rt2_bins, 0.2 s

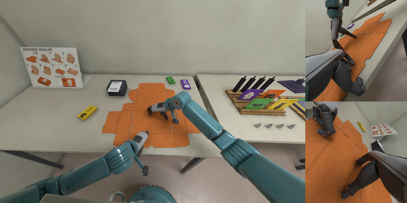R 530 4 19, 16 -4 -99, 26 96 0, 96, tips 15 -10 124, 21 101 126, 4 103 125. L 353 71 -2, 7 -2 -100, -96 26 -7, 30, tips 15 -16 107, 16 -78 107, 6 -44 74. Base. Head 5 47. Camera 164 7 538, 68 6 -73, 9 -100 0

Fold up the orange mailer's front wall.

0 128 128 119 128 128 128 0 128 127 128 128 129 128 128 129 128 128 128 128 128 128 128 176 128 128 128 128 128 128 128 128 128 128 128 128 128 128
